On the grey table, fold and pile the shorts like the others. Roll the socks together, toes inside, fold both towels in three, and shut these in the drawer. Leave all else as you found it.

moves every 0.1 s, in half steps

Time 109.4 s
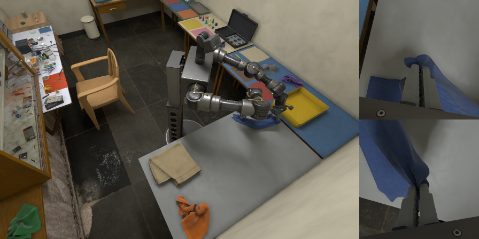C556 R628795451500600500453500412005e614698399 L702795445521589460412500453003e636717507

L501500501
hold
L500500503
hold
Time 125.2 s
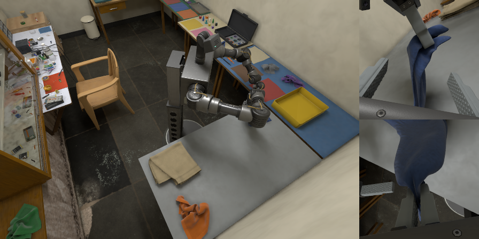C556 R637784464516594530455534417006e610699387 L650783474454514413442570542088e639734577

L504500481485504475500
L496502477490504482500
L485506467493502487500e508498471
L478506460494502489500
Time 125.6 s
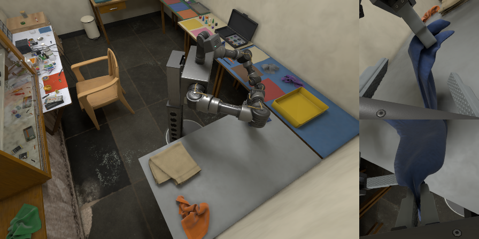C556 R637784464516594530455534417006e610699387 L649784469453514413452579538088e640734572

L473506458497502492500
L475506460498500496500
L476506461
L478506462
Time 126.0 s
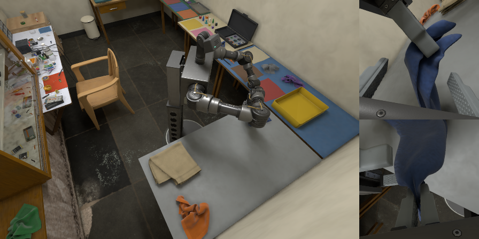C556 R637784464516594530455534417006e610699387 L644785460453514413455581537088e641734567

L479506461
L479506461
L482504469
L488502478
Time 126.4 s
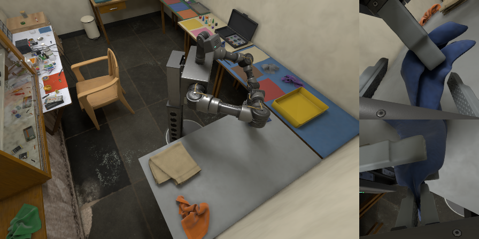C556 R637784463516594530455534417006e610699387 L641786453453514413455581537088e641736562

L494502489
hold
hold
hold
L500500500500500500496
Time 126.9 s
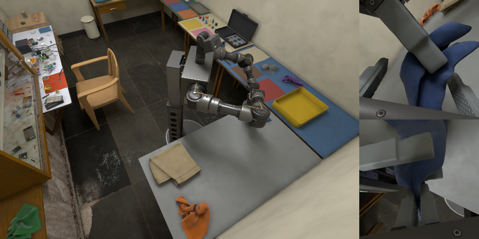C556 R637784464516594530455534417006e610699387 L640786452454514413455581537088e641736560

hold
L500500500499500499496
hold
L499500501500500500496
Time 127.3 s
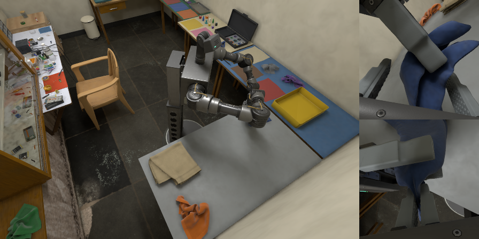C556 R637784464516594530455534417006e610699387 L640786452454514413455581537076e641737560

hold
L500498500500500500496
hold
L499500499500500500496
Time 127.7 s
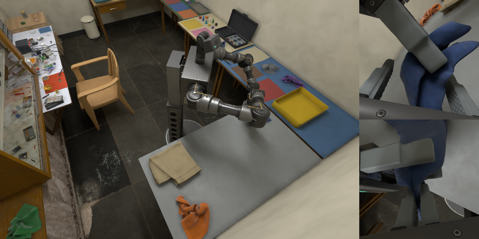C556 R637784464516594530455534417006e610699387 L640786452454514413455581537068e641736561

hold
L500500500500500500496
hold
L500500500500500500496
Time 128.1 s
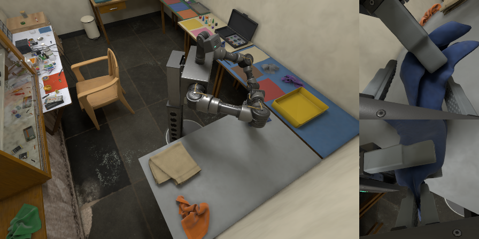C556 R637784464516594530455534417006e610699387 L640786452454514413455581537060e641736560

hold
L500500500500500500496
hold
L500498500500500500496
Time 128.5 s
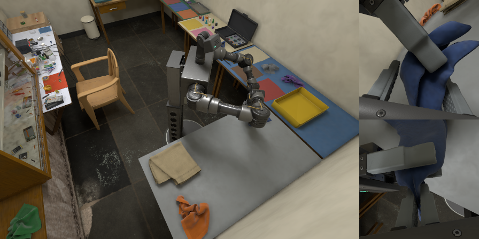C556 R637784464516594530455534417006e610699387 L640786452454514413455581537052e641737560

hold
L499500501500500500496
hold
L499500499500500500496
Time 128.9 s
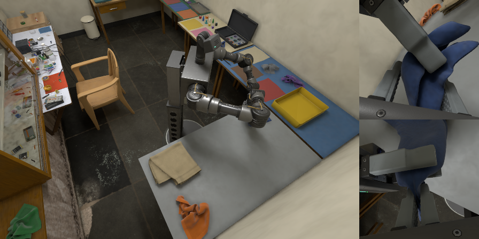C556 R637784464516594530455534417006e610699387 L640786453454514413455581537048e641736561

hold
L500500500500500500496
hold
L500500500500500500496
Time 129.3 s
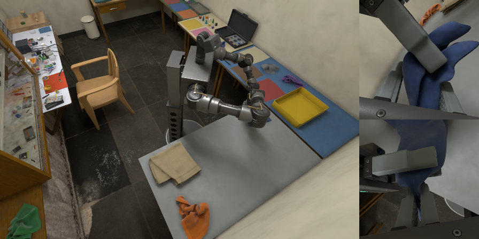C556 R637784464516594530455534417006e610699387 L640786452454514413455581537036e641737561

hold
L500500500500500500496
hold
L499500501500500500496
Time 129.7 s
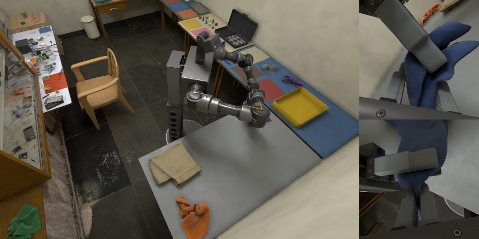C556 R637784464516594530455534417006e610699387 L640786452454514413455581537032e641737560

hold
L500498500500500500496
hold
L500500500500500500496
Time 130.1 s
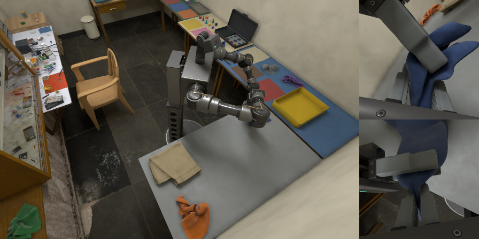C556 R637784464516594530455534417006e610699387 L640786452454514413455581537020e641736561

hold
L499500499500500500496
hold
L500500500500500500496
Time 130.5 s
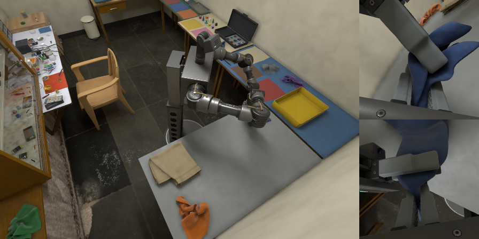C556 R637784464516594530455534417006e610699387 L640786452454514413455581537016e641737560

hold
L499500501500500500497
hold
L500500500500500500497
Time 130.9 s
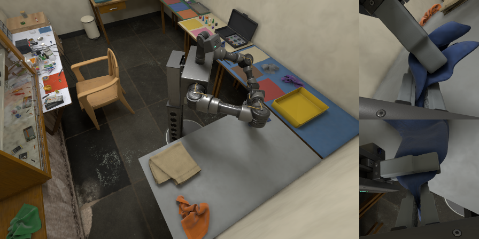C556 R637784464516594530455534417006e610699387 L640786452454514412455581537007e641737561

hold
L499500499500500500497
hold
hold
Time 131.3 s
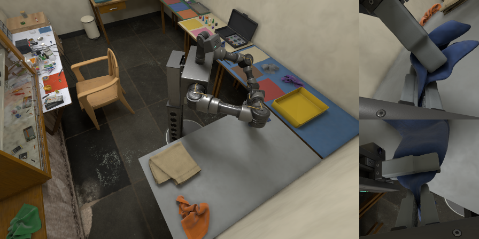C556 R637784464516594530455534417006e610699387 L640787452454514412455581537005e641737560

hold
hold
L500498500500500500505
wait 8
R500500500500500500540
R500500500500500500540
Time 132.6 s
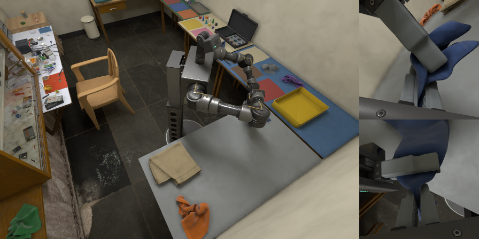C556 R637784464516594530455534417011e610699387 L640786452454514412455581537005e641737561

R500500500500500500540
R499500501500500500531
hold
hold
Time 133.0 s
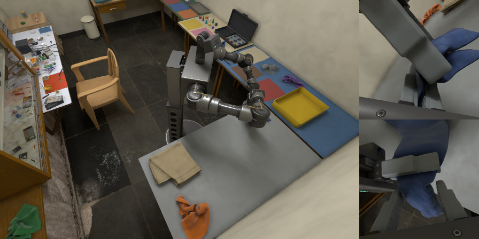C556 R636784464516594530455534417049e610699387 L640786452454514412455581537005e641737561

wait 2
R497492497
R493478493
R490460488
R488444483
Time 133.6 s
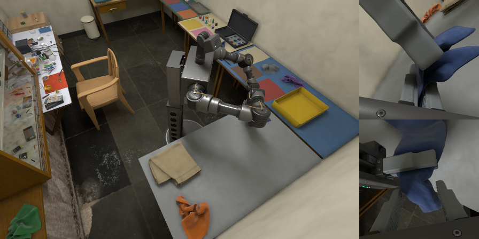C556 R636781463516594530455534417049e609697385 L640786452454514412455581537005e641737561

R492440482499502499500
R502448480497504500500
R519456477496510499500
R536462468493514499500e490456502
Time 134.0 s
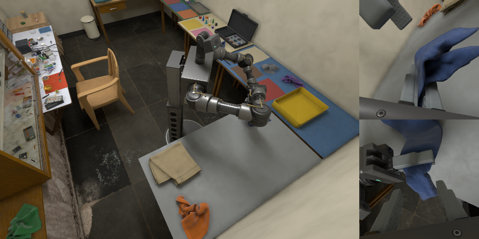C556 R635770459517594529454533418049e607688382 L640786452454514412455581537005e641737561

R548468463490518499500e495460509
R558472459489520498500
R562478460489520498500
R561486464489518498500
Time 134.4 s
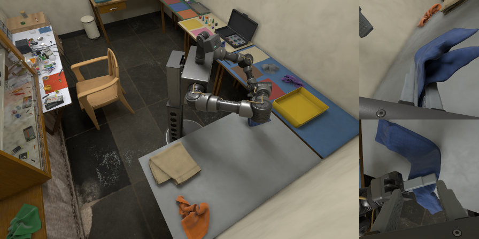C556 R647763451522596519443528423049e606682384 L640786452454514412455581537005e641737561

R559496473490520499500
R556504481493522499500
R556514487493524499500
R556524493494524500500
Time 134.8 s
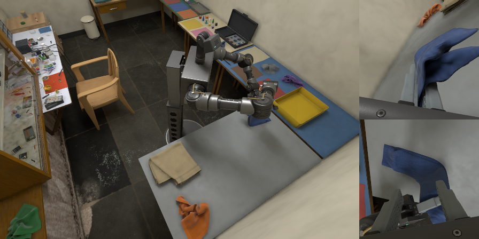C556 R659764446524596510432524431049e609682390 L640786452454514412455581537005e641737561

R558534497494524500500
R559540501494524500500
R553542505493520499500
R543538507496516499500
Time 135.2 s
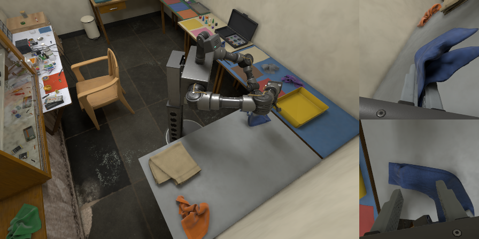C556 R669770446524597503422521441049e614688402 L640786452454514412455581537005e641737561

R527526506497510497500
R513512501499506499500
hold
hold
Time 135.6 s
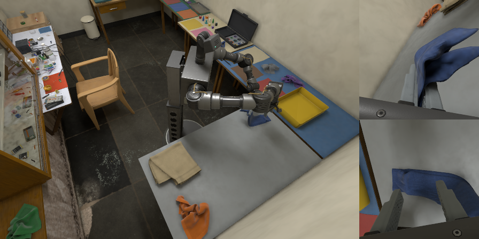C556 R674775447525597500419521445049e615691406 L640786452454514412455581537005e641737561

R499500501
hold
L500500500503500506500
L500500500507498513500
L499500499512498519500
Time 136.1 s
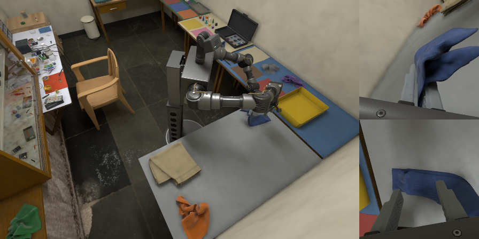C556 R674775447525597500419521445049e615691406 L640786452453514413451579538005e641737561

L499500501515496528500
L499500501518496531500
L500500500518496531500
L500500500516496529500
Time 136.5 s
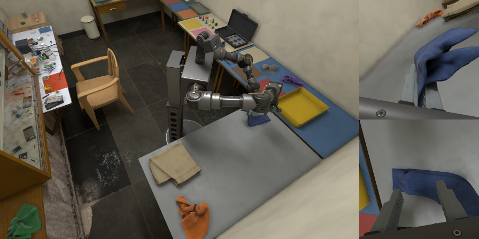C556 R674775447525597500419521445049e615691406 L640786452453514413436563545005e641738561

L500500500515494531500
L500500500516494529500
L500498500516496529500
L500498500513496524500
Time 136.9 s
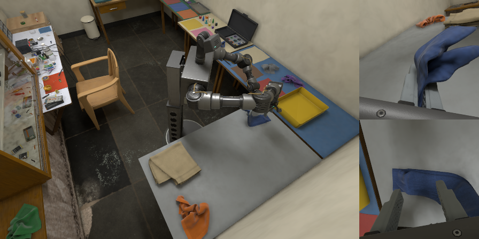C556 R674775447525597500419521445049e615691406 L640786452453514413424543548005e640739562

L500500500510498518500
L499500499506498511500
hold
hold
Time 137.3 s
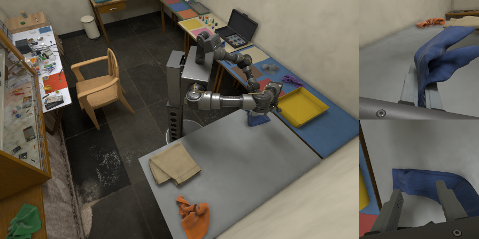C556 R674775447525597500419521445049e615691406 L640786452453514413419534549005e640740562

hold
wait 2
R499500499 L497500500
R494500497 L494500500500502500500 B502500502
R489500498 L490500499 B504500504
